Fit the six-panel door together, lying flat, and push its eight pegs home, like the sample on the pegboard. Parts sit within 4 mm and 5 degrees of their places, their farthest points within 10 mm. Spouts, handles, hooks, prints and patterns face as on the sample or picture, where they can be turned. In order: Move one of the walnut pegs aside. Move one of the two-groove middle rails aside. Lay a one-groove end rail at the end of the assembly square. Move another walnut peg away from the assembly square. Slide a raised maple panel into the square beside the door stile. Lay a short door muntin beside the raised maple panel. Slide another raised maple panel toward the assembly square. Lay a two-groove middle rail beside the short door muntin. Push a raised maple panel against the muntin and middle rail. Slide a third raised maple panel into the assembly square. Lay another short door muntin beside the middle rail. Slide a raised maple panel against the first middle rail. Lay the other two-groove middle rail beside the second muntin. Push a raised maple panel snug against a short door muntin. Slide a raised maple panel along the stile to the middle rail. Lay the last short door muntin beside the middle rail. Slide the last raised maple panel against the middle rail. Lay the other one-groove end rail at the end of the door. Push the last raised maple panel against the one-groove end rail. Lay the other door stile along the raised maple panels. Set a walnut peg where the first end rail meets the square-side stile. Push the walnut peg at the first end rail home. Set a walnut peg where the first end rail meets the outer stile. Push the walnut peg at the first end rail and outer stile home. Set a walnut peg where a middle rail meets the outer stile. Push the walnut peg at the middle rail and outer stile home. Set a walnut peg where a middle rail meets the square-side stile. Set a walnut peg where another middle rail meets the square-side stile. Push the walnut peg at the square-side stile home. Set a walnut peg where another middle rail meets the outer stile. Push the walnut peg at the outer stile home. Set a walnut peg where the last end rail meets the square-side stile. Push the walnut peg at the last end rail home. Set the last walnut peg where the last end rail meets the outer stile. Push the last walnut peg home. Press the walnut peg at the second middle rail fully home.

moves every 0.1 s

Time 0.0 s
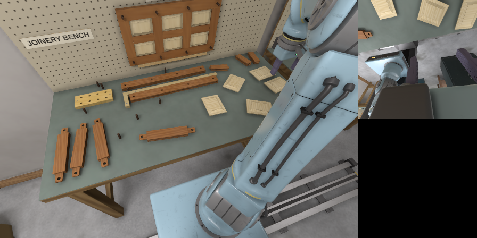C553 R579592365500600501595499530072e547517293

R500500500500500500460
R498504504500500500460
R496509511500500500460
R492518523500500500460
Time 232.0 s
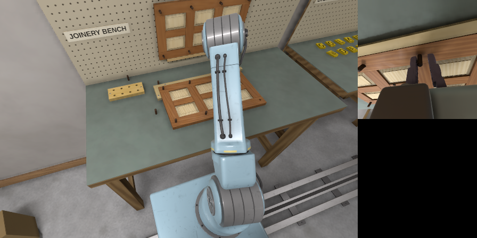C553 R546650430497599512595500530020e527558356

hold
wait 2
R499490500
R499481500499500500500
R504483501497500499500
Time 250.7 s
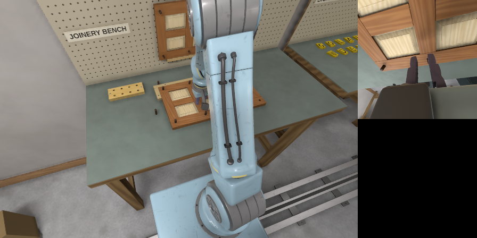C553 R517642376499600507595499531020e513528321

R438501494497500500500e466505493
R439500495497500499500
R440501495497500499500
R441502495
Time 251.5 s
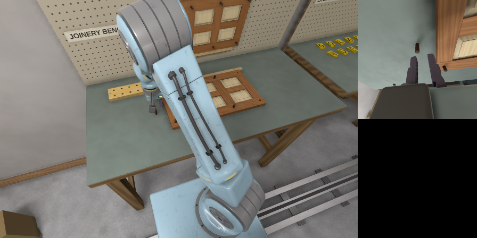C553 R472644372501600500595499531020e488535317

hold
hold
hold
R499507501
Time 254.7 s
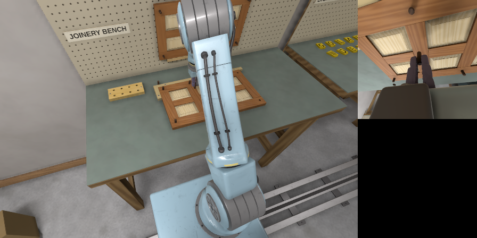C553 R521639404500600500595500531008e511540337

R553501534
R553500534
R552500533
R551500533e527524525
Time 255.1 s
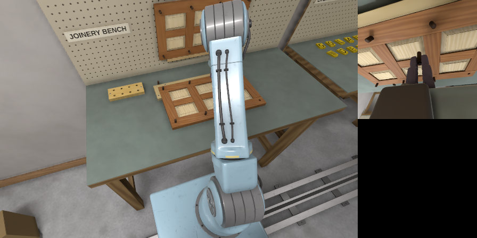C553 R541639417500600500595500531008e524548348

R551501534e528528525
R552501534e532531524
R552501533e535535523
R548502530e534538521
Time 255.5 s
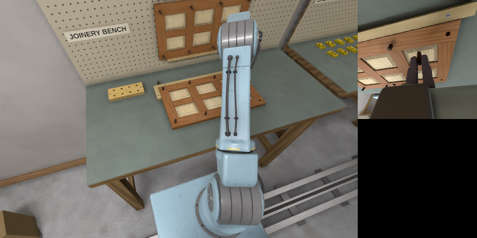C553 R564640431500600500595500531008e538562359

R543505528e533542519
R532507521e526537515
R521509514
R510506507
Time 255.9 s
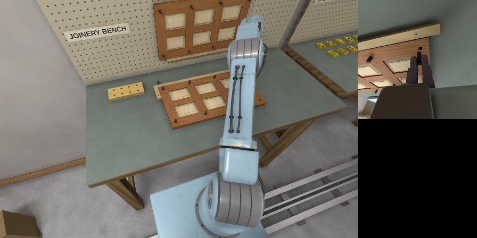C553 R579643441500600500595500531008e550577365

hold
hold
hold
R499506500500500501500
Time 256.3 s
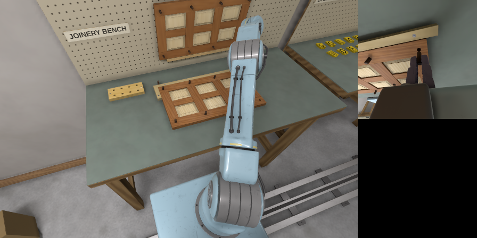C553 R580643441500600500595500531008e550579366

R499511499
R500513499
R500512499
R500512499
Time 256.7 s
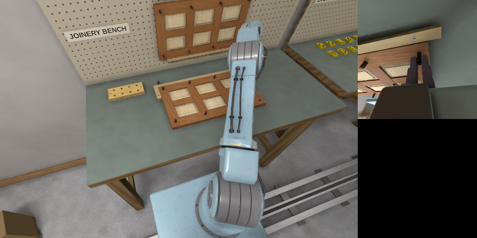C553 R580647441500600501595500531008e551580367

R500514500
R500518500
R500521500
R500517500
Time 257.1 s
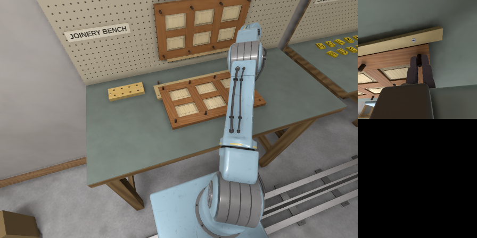C553 R580649441500600501595500531008e551580367

R500515500
hold
hold
R500507500499500500512
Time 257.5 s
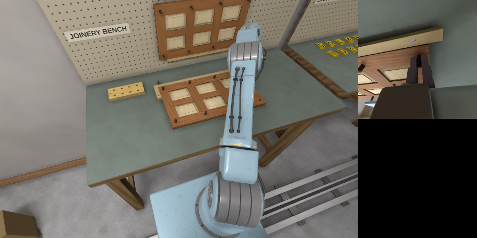C553 R580650441500600501595500531008e551581367

R500502500
R500497501
hold
hold
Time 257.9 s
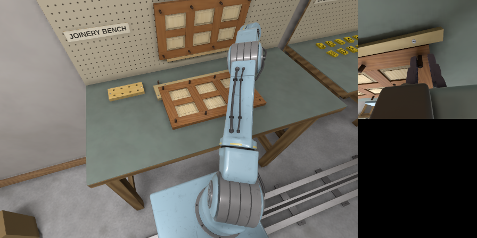C553 R580650441500600500595500531020e551581367

hold
hold
hold
R499489500
R499480499
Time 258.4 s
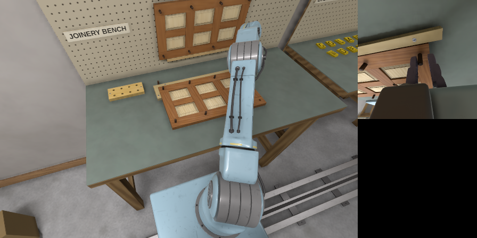C553 R579647441500600500595500531020e550580366

R503483500
R508494502
R507505502
R502512500
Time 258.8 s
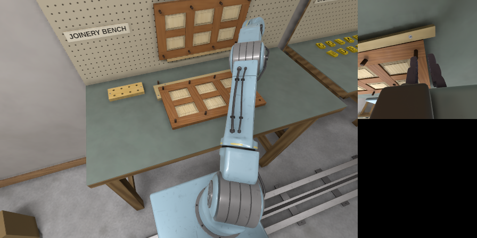C553 R582644441500600500595500531020e552580366

R499514499
R499518499
R499522500
R500525500
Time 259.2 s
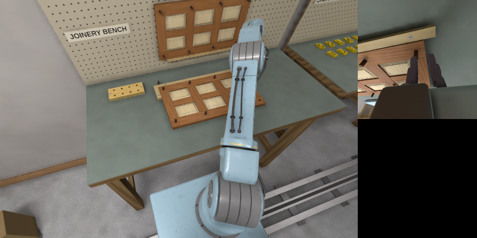C553 R582645442500600502595499531020e552580367

R500528499
R499531499
R499527499
R499530499
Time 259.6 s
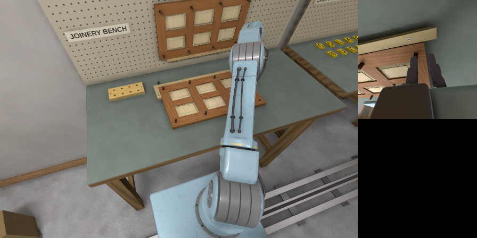C553 R582647442500600502595499531020e552581367

hold
hold
R496531498
R494532497
R496532495
